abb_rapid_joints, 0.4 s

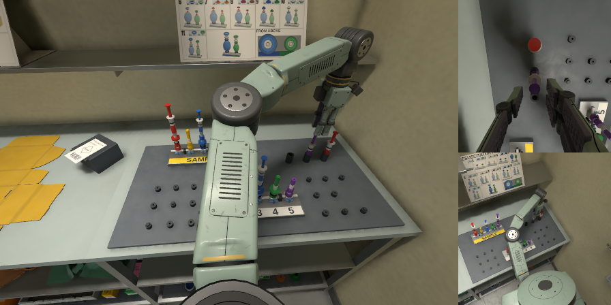R joints -6 110 88 62 74 101 25, 780 -279 171, 0 0 -100, -99 -11 0, 36. Torso joints 559. Base. Camera 239 3 535, 74 3 -67, 4 -100 0
MoveAbsJ [-6.1,109.5,87.6,62.4,73.7,101.2,25.5], vmax, fine, tool0;
g_MoveTo 35.8;
Set_torso [558.6];
Set_base [0.0,0.0,0.0];

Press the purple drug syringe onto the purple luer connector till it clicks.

MoveAbsJ [-7.2,107.6,88.4,65.3,74.7,98.8,24.3], vmax, fine, tool0;
Set_base [-0.1,0.0,0.0];
